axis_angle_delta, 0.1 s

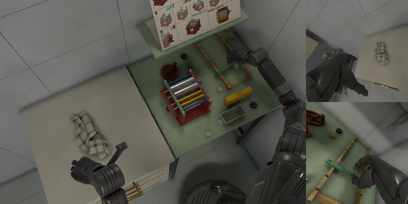R 324 -683 65, 0 0 -100, 82 -57 0, 22, tips 15 28 124, 24 65 125, 6 65 125, -10 41 66, -21 39 59. L 596 152 387, 0 0 -100, -100 0 0, 96, tips 15 12 123, 21 -106 124, 4 -106 125, -13 -107 122, -28 -104 102. Base. Camera 310 200 1329, 22 -36 -91, -89 -45 -3

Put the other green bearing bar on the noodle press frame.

right position: 0.1 0.2 -1.0; rotation: -1.00 -0.03 -0.03 0.4; gripper: 2.2; thumb: 0.0 0.0 0.0; index: 0.0 0.0 0.0; ring: 0.0 0.0 -0.1; little: 0.0 0.0 0.0
left position: 0.0 0.0 0.0; rotation: -0.77 -0.61 -0.19 0.1
